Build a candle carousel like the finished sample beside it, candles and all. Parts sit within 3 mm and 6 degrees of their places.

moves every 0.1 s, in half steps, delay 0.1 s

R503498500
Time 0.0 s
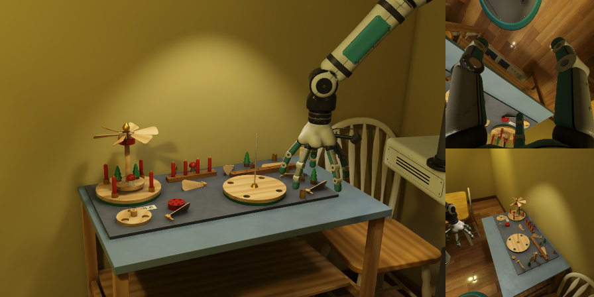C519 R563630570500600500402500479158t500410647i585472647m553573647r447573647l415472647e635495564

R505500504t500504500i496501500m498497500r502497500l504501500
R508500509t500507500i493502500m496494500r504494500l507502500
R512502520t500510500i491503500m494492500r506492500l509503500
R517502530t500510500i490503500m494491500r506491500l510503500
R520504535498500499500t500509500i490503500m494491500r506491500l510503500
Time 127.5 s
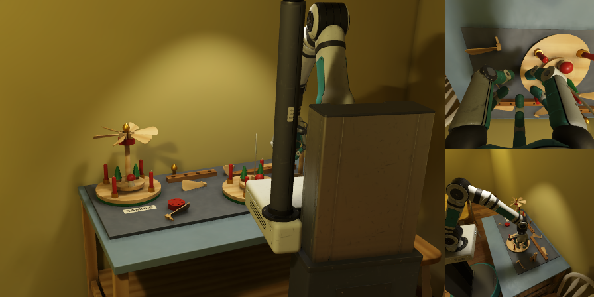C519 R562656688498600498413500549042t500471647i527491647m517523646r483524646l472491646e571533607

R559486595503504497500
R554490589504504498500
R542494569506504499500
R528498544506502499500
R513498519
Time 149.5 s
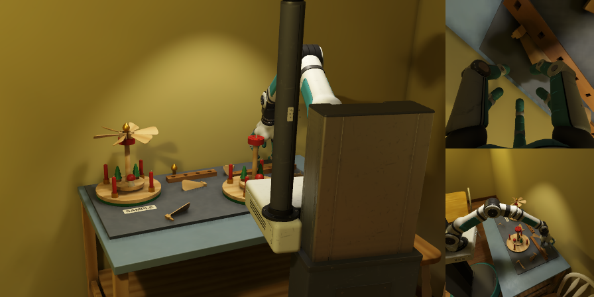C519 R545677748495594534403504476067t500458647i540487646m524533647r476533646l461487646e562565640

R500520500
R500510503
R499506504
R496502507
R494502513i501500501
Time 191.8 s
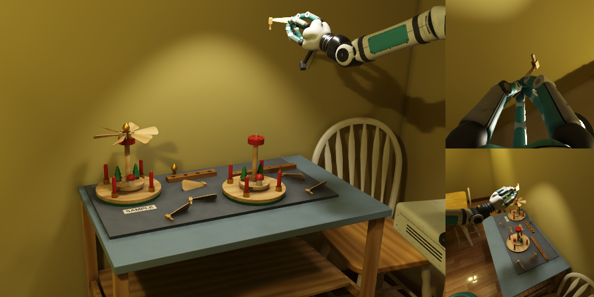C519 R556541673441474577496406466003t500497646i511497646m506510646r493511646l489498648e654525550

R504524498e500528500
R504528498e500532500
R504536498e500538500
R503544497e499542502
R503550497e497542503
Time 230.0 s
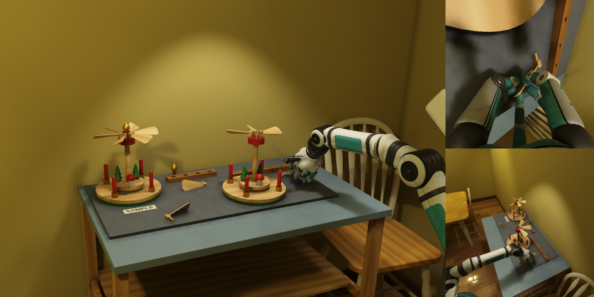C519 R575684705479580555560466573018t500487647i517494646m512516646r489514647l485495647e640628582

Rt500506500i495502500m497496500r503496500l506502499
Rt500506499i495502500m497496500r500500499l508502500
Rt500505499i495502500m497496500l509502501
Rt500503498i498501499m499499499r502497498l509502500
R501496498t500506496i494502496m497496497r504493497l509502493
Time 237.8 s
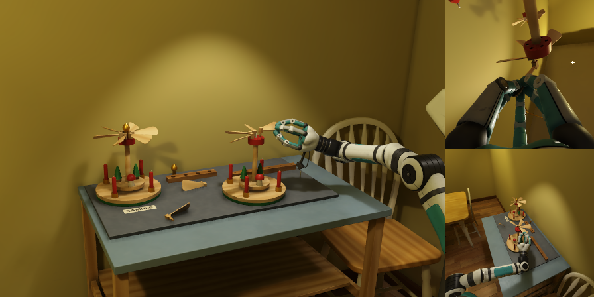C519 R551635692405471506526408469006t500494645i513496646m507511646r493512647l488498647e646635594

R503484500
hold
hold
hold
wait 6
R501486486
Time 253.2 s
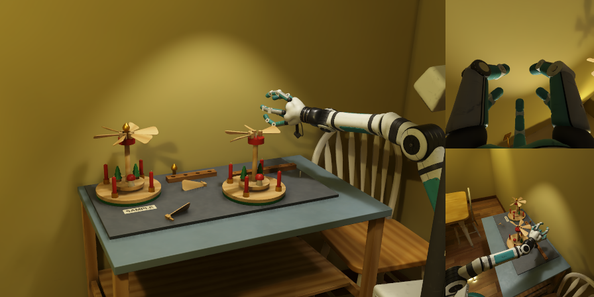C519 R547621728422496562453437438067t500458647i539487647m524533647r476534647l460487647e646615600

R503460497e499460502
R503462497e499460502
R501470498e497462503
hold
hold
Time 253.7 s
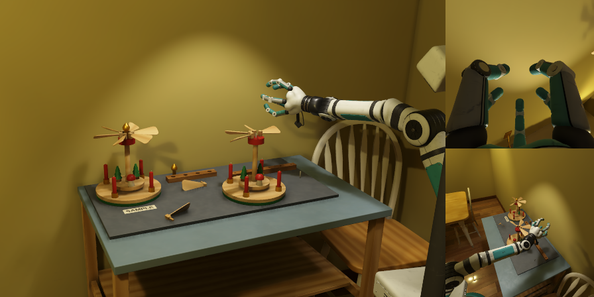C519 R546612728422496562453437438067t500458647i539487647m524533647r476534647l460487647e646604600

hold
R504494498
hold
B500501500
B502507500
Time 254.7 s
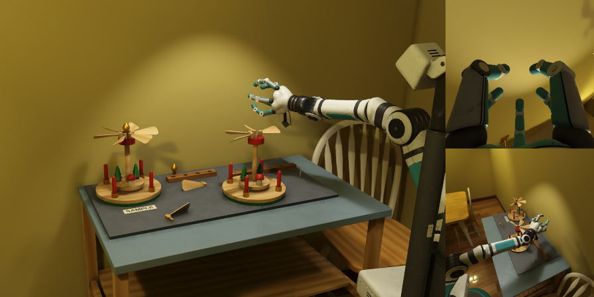C519 R532612728422496562453437438067t500458647i539487647m524533647r476534647l460487647e633603601

B515561500
B515562500
B515560500
B514556500
B513550500
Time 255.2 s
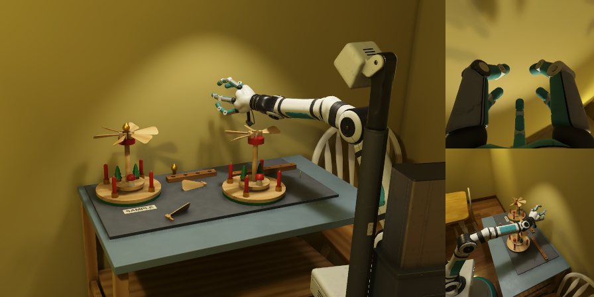C519 R497612730422496562453437438067t500458647i539487647m524533647r476534647l460487647e600603602

B511541500
B508531500
B504519500
hold
hold
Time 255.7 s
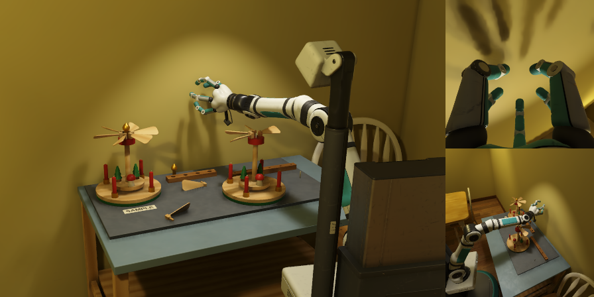C519 R479612731422496562453437438067t500458647i539487647m524533647r476534647l460487647e579603603

hold
hold
hold
hold
hold
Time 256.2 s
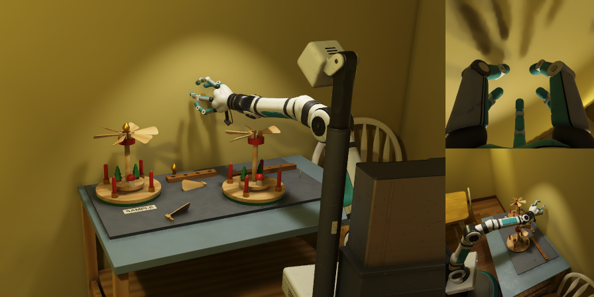C519 R480612731422496562453437438067t500458647i539487647m524533647r476534647l460487647e579603603

R502496494
R498488480503502497500
R493478458505504494500
R486468423509508486500
R480466395511512478500
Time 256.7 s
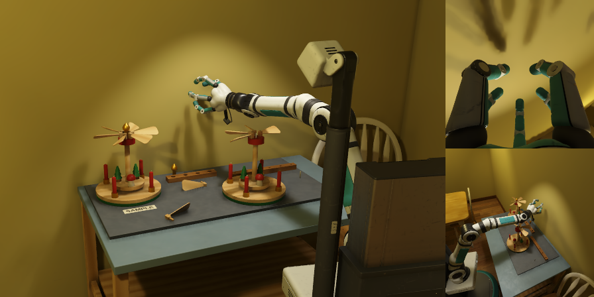C519 R479610725423497564450441437067t500458647i539487647m524533647r476534647l460487647e580601599

R473480379512512463500
R467504379512512451500
R463526394511512439500
R464540408511510431500
R473554426506504430500
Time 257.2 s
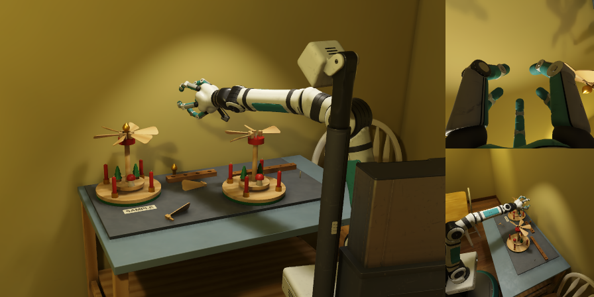C519 R470610695435520573424476439067t500458647i539487647m524533647r476534647l460487647e584592579

R481560438501500433500
R488566443497494435500
R491578435487484434500
R496586432478474435500
R504594436474468434500
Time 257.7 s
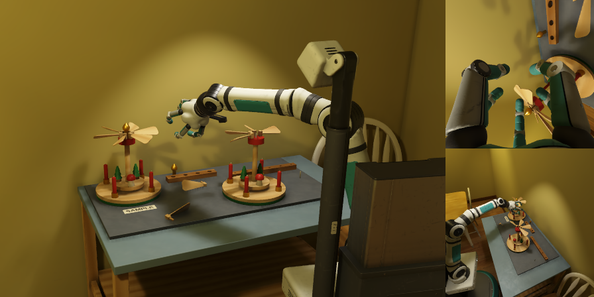C519 R466630678455559567429521433067t500458647i539487647m524533647r476534647l460487647e579593577

R511600452471464435500
R515606482466462438500
R515608513463464444500
R513608544466470456500
R510596557471476469500
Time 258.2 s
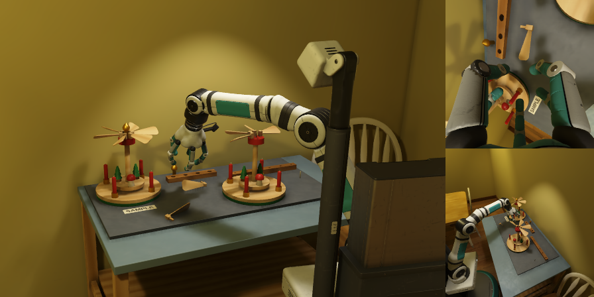C519 R469660671481593533470526408067t500458647i539487647m524533647r476534647l460487647e565602587

R510570550478486482500
R509540533489492491500
R506514515497496497500
R503502503
hold
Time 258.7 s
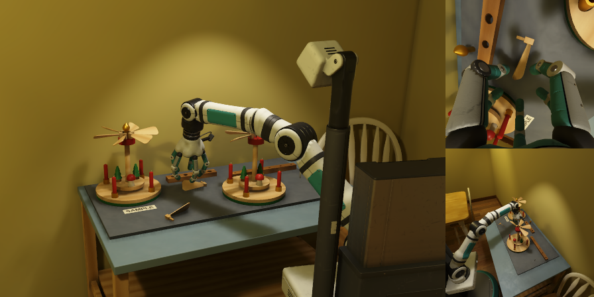C519 R470674680490598518483516403067t500458647i539487647m524533647r476534647l460487647e554616602

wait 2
R503508503500502500500t500503500i498501500m498497500r501498500l503501500
R503522505t500506500i495502500m497495500r503496500l505502500
R504538508500502500500m497495500l505502500
R502544510500504500500t500506500i495502500m496495500r503496500l505502500
R502536507t500506500i495502500m496495500r503496500l505502500
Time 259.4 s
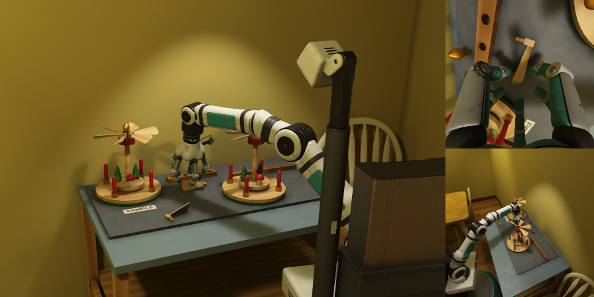C519 R470679681490598518482516403059t500463647i536488647m522530647r478531647l464488647e554617603

R502522504t500506500i495502500m496495500r503496500l505502500
R502508501502500501500t500506500i495501500m496495500r503496500l505502500
Rt500506500i495501500m496495500r503496500l506502500
Rt500506500i495501500m496495500r503496500l506501500
Rt500506500i495502500m496495500r503496500l506501500
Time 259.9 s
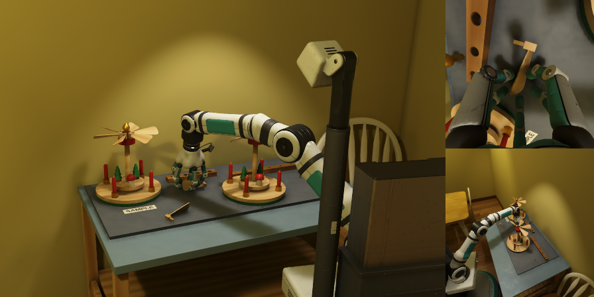C519 R470685683491598519480517403043t500472647i529490647m517523647r482525647l471491647e553618604

Rt500506500i495502500m496495500r503496500l506502500
Rt500506500i495502500m496495500r503496500l506502500
Rt500506500i495502500m496495500r503496500l506502500
Rt500506500i494502500m496495500r503496500l506502500
Rt500500499i494501499m496494499r500500499l506502499
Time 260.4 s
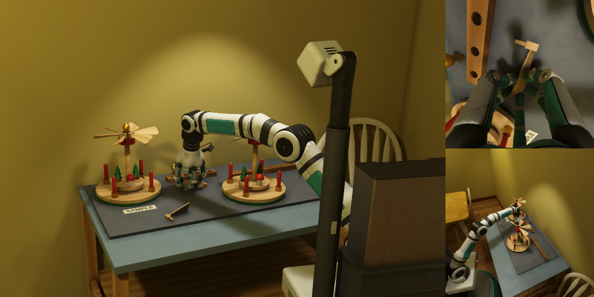C519 R470684683491598519480517403027t500480647i523493647m511516647r485521647l479493647e553618604

Ri493501499m496494499r500500499l506502499
Ri493501499m496494499l506502499
Ri495501500m497495500l505502500
Ri495501500m497496500l505502500
Ri495502500m496495502l505502500
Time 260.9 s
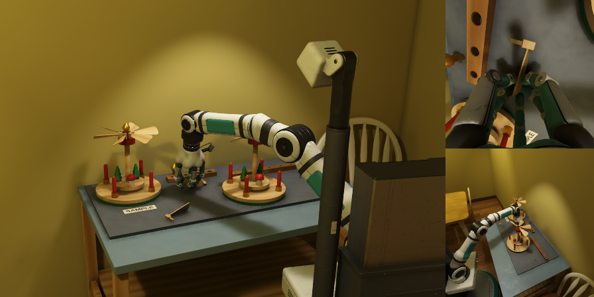C519 R470685683491598519480517403021t500480646i515495647m506508647r486520646l487496647e553618604

Ri494502499m496495501l501501499
Ri494502499l500500499
Ri493502499m499497498
Ri493503501
Ri492504501m500497499
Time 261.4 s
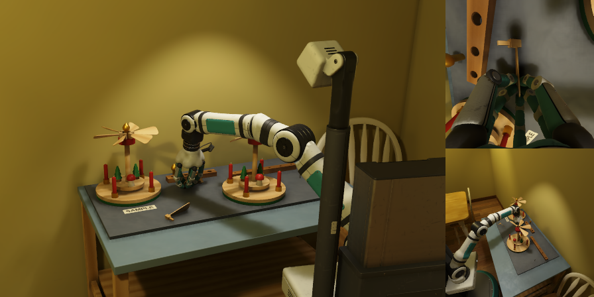C519 R470685683490598519480517403018t500480646i510496648m502506649r486520646l489496647e553618604

Rt500504498i492504494m496492496r503495498l506502497
R503488500t500508496i487505488m492486492r507490495l512504493
R503478500t500510495i484506485m491483489r509487493l516505491
R503464497r507490494l515506490
R503456497r503494497l514508490
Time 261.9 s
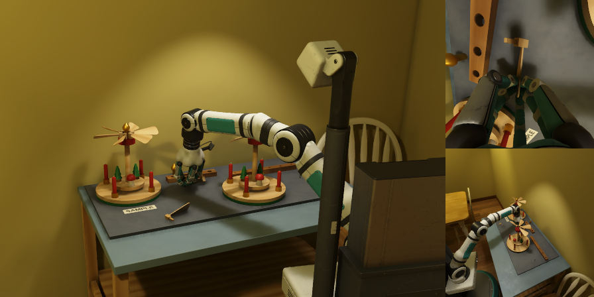C519 R470682683490598519480517403009t500484644i508497647m499504648r490515644l490495646e553618604

R501458498t500505498r504494496
R503472500i485505490l513509491
R504486498t500504498
Rl513509491
R501496498
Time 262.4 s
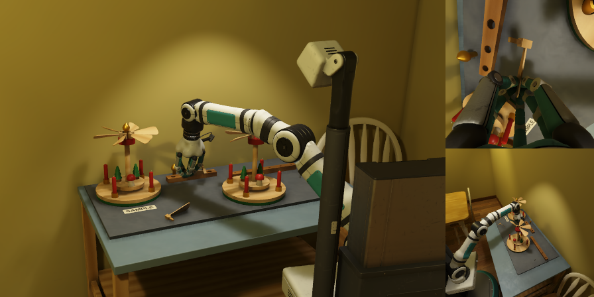C519 R470675683491598519480517403008t500485644i508497647m499504648r491514643l490495646e553618604

Rm492484489l513510491
hold
hold
R497490510502508510500
R491480524506516521500l513511490
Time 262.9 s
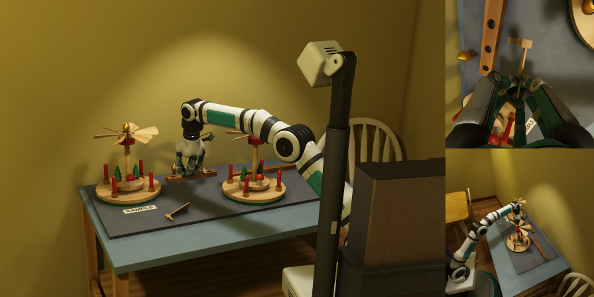C519 R470674683490598519480517404008t500485644i508497647m499504648r491514643l490495646e553618604

R486464543509530536500
R478448557510542550500t500503498
R479436566510546560500r503494496
R484430567510548563500l513512490
R486422564506548565500t500503499
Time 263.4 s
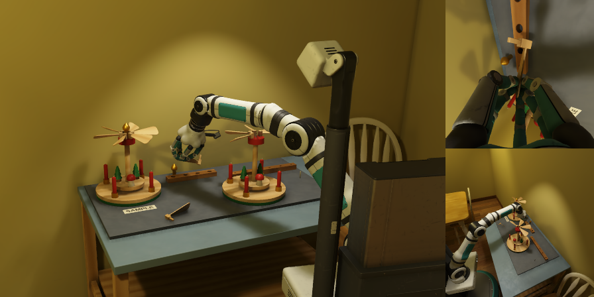C519 R464662698461585535443508418008t500485644i508497647m499504648r491514643l490495646e560613603

R491418560504546568500
R500416557502542569500
R511412556501542571500
R527410556501542571500m492483488
R541412557502542569500
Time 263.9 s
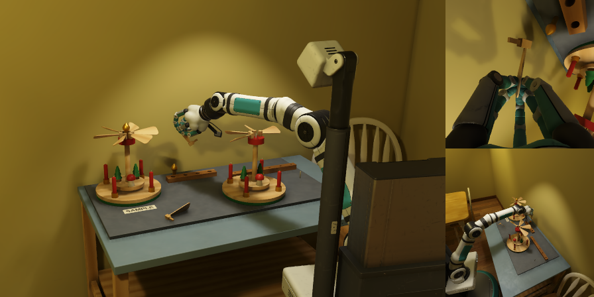C519 R463639715437550559423465447008t500485645i508497647m499504648r491514643l490495646e568606600

R552412553502542569500t499502499
R558414546502538569500
R557424532503528562500l513513490
R552436519503520552500
R550442515504516548500t499502499
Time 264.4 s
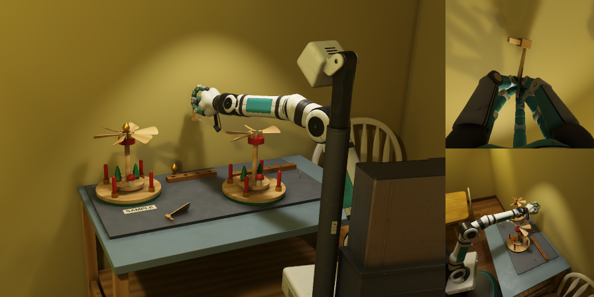C519 R476617727441511580444423469008t500485645i508497647m499504648r491514643l490495646e575601597

R564434514505518556500
R579426511508520566500
R591426506511520569500
R601434503510522566500t499501500
R608440498512522564500t499501500
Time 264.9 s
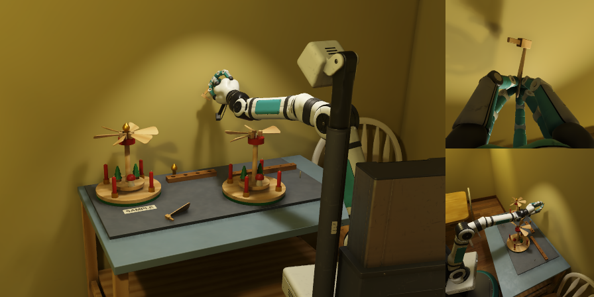C519 R496598730459476588489406469008t500485645i508497647m499504648r491514643l490496646e580598593

R610446492514520561500t499501500m492482488
R611452483517518558500t499501499
R611454475520516558500t499501499
R608458467522514555500t499501499m491482487
R602464465523514550500t499501499
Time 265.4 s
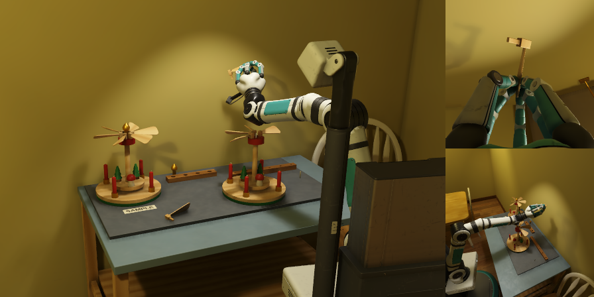C519 R527584726495450586534418454008t500484645i508497647m499504648r491514643l490495646e584595589

R581472468519510539500
R553482477514506527500t499501500
R529490487508504515500t499501500
Rt499501500
R504498498t499501500
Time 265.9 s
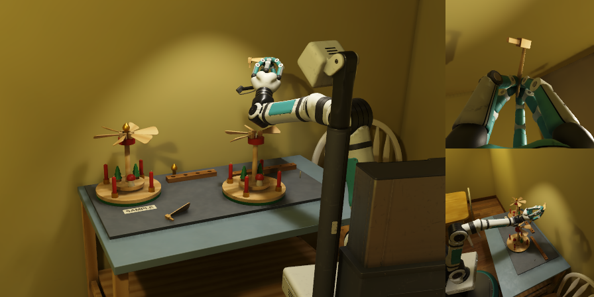C519 R543579720515440579550436442008t500484645i508497647m499504648r491514643l490495646e587594586

Rt499501500
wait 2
Rt499501499 B498500500
Rt499501499 B489500500
B476501501
Rt499501500 B462501501
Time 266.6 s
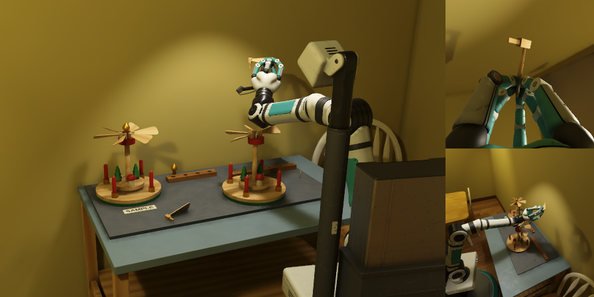C519 R543579719515440579550436442008t500484645i508497647m499504648r491514643l490495646e587594585

Rt499501500 B451502501
Rt499501500 B443502501
B439503501
B440502501
B443502501
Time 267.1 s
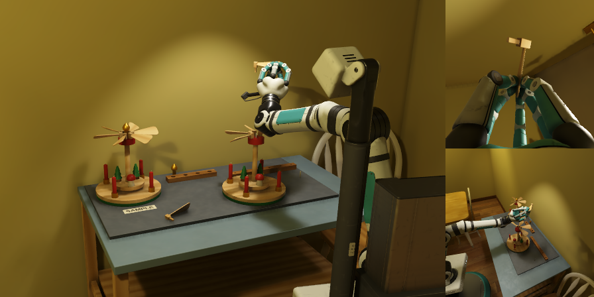C519 R547579692515440579550436442008t500484645i508497647m499504648r491514643l490495646e591594558

Rt499501499 B450502501
Rt499501499 B460502500
Rt499501499 B473501500
Rt499501500 B487500500
Rt499501500
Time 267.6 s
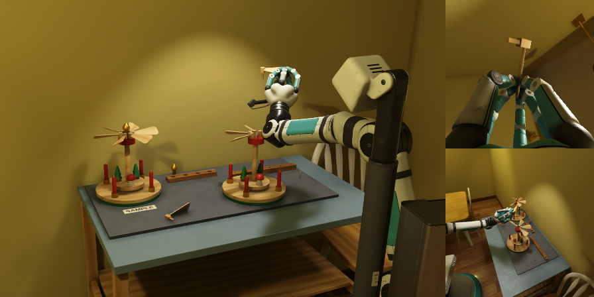C519 R551578667514440579550436442008t500484645i508497647m499504648r491514643l490495646e595594534

Rt499501500
Rt499501500
Rt499501499m490482486
Rt499501499
Rt499501499
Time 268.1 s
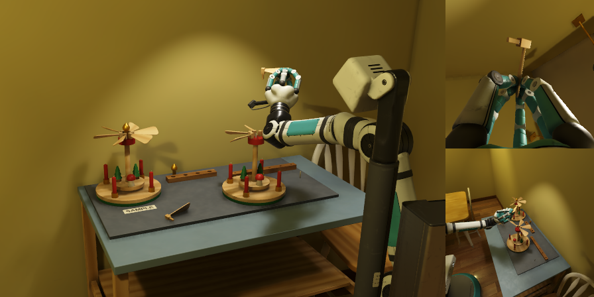C519 R551579667514440579550436442008t500484645i508497647m499504648r491514643l490495646e595594534

Rt499501500
Rt499501500
Rt499501500
Rt499501499
R504502498t499501499
R503512497t499501499e500516500
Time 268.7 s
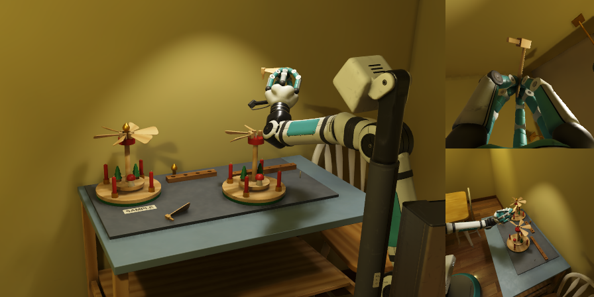C519 R551579667514440579550436442008t500484645i508497647m499504648r491514643l490495646e595594534

R501526498t499501500e500532500
R501538498t499501500e499542502
R504548498t499501500e499542502
R504550498t499501499e497542503
R503544500t499501499e499542502
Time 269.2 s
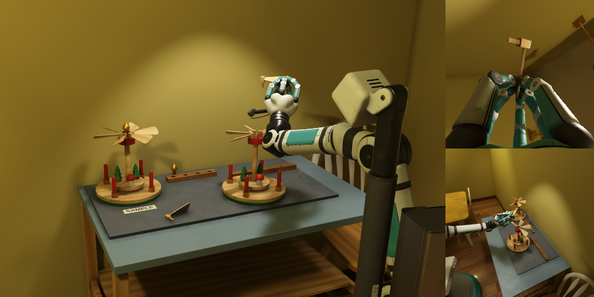C519 R551588667514440579550436442008t500484645i508497647m499504648r491514643l490495646e595602534

R503540500t499501499e499542502
R503538497t499501500e500542500
R503538497t499501500e500542500
R503538497t499501500e500542500
R503540500t499501500e499542502
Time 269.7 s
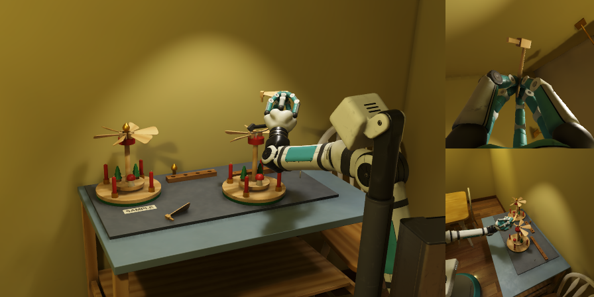C519 R551600667514440579550436442008t500484645i508497647m499504648r491514643l490495646e595613534

R503536500t499501500e500542500
R504536498t499501500e500542500
R503538497t499501499e500542500
R501536498t499501499e500542500
R501528498t499501499e501542498
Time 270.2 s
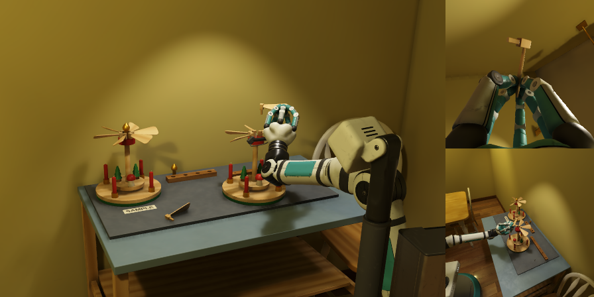C519 R551611667514440579550436442008t500484645i508497647m499504648r491514643l490495646e595624534

R504514498t499501500e501526498
Rt499501500
Rt499501500
Rt499501500
Rt499501499
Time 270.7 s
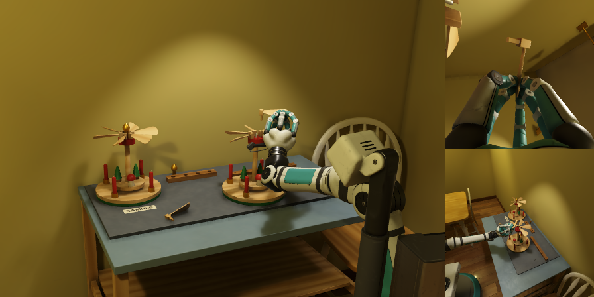C519 R551615667514440579550436442008t500484645i508497647m499504648r491514643l490495646e595630534

Rt499501499
Rt499501499
R506496499t499501500
R508492499t499501500
R510490498500502500500t499501500
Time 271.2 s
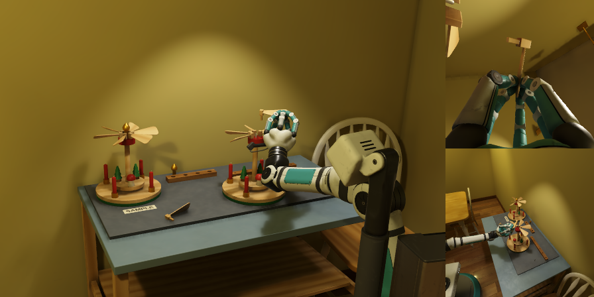C519 R551614667514440579550436442008t500484645i508497647m499504648r491514643l490495646e595630534

R508492499t499501499
Rt499501499
Rt499501499
Rt499501500
R503498497t499501500
Rt499501500
Rt499502500
Rt499502500
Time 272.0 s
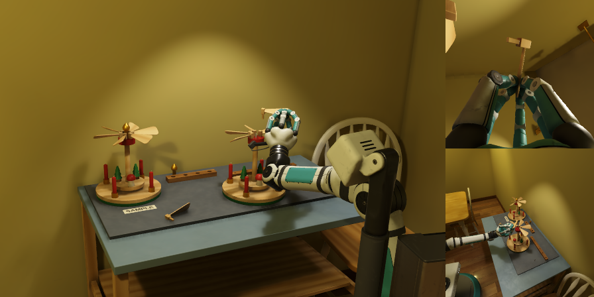C519 R552613667515440579549436442008t500484645i508497647m499504648r491514643l490495646e596630533

Rt499501499
Rt499501499
Rt499501499
Rt499501499
R504498498t499501500
Rt499501500
Rt499501500
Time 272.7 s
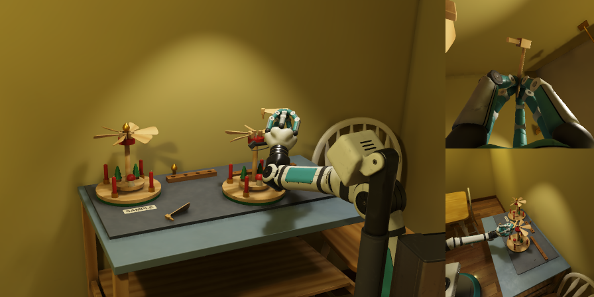C519 R552613667515440579549436442008t500484645i508497647m499504648r491514643l490495646e596630533

Rt499502499
R501500498t499502499
R501510498t499501499e499512502
R503524497t499501499e499528502
R504536498t499501499e500540500
R504536498t499501500e500540500
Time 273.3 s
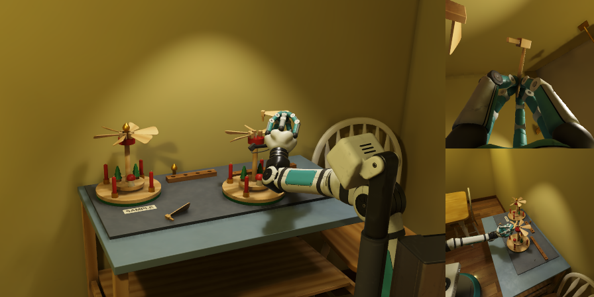C519 R552617667515440579549436442008t500484645i508497647m499504648r491514643l490495646e596632533

R503526500t499501500e499530502
Rt499502500
Rt499502499
R503498497t499502499
Rt499501499
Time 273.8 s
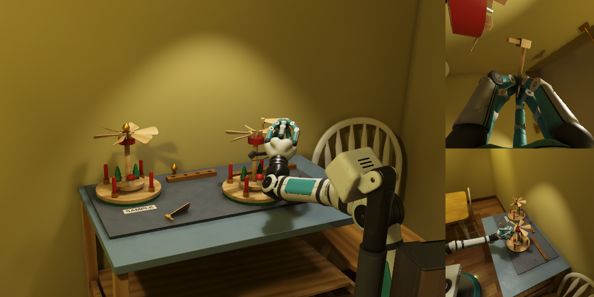C519 R552622667515440579549436442008t500484645i508497647m499504648r491514643l490495646e596638533

Rt499501499
R501500498t499501499
R500512500t499501500l513512490
R500526503t499501500
R500532503502500501500t499502500
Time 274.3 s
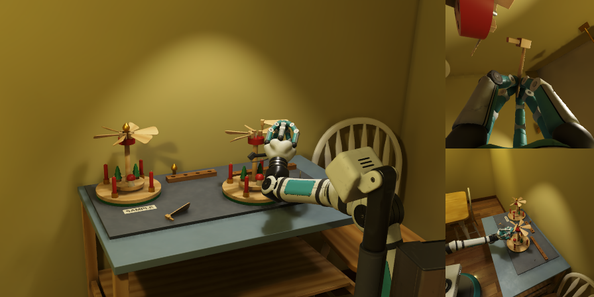C519 R552624667515440579550436442009t500484645i508497647m499504648r491514643l489495646e596638534

R502528501t499502499
R500514500t499502499
R501502498t499501499
Rt499501499
Rt499501499
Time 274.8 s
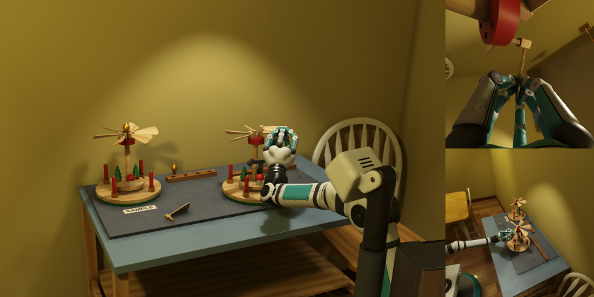C519 R552629668515440578550436441008t500484645i508497647m499504648r491514643l489495646e594639536

Rt499502499
Rt499502500
Rt499502500
Rt499501500
Rt499501499
R504502501499498502500t499501499
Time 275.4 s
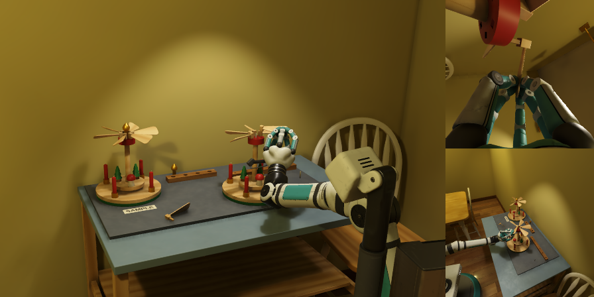C519 R552629668515440578550436441008t500484645i508497647m499504648r491514643l489495646e594639536

R506506502t499502499
R506510502499496502500t499502499
R504514501499496502500t499502499
R505516504499492502500t499501499
R508516509500486500500t499501499
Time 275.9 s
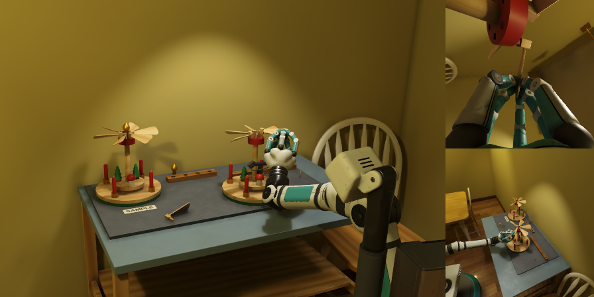C519 R552632669513441579552436444008t500484645i508497647m499504648r491514643l489495646e595639536

R513510519500474500500t499501499
R517506530500462500500t499502500
R516502537500454500500t499502500
R512502539500452500500t499502500
R509500539500452500500t499501499
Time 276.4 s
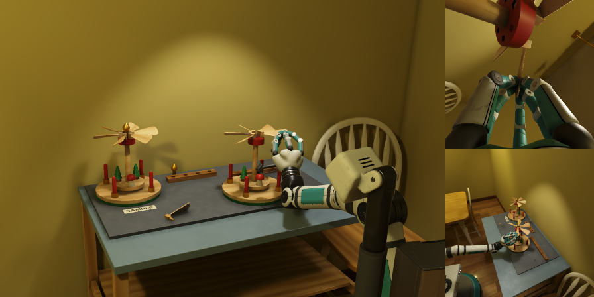C519 R554635676488441580567436463008t500484645i508497647m499504648r491514643l489495646e599639537

R507498539500452500500t499501499
R502496538500452500500t499501499
R499498538500452500500t499502499
R495498537500452500500t499502499
R492498535500454500500t499502500
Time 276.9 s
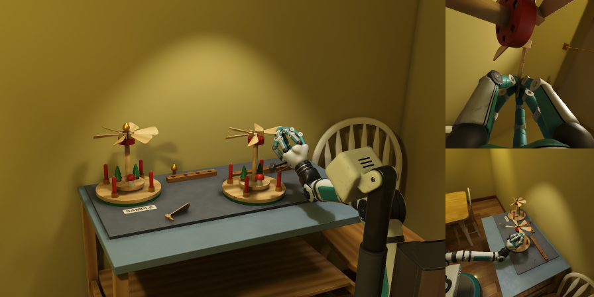C519 R554635687455441567577436495008t500484645i508497647m499504648r491514643l490495646e603643547

R493498528500462500500t499502500
R496498517500474500500t499502499
R499498507t499502499
R502496501502496501500t499502499
Rt499501499
